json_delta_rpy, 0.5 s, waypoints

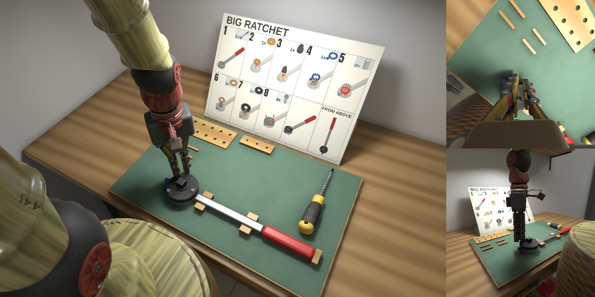R 358 94 65, 0 0 -100, 74 -67 0, 7. Camera 18 -244 654, 56 35 -75, 47 -88 -6

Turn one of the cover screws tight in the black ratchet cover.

{"arm": {"position": {"x": 2.0, "y": -5.7, "z": -0.5}, "rotation": {"roll": -0.1, "pitch": 0.0, "yaw": -48.2}, "grip": 0.00}}
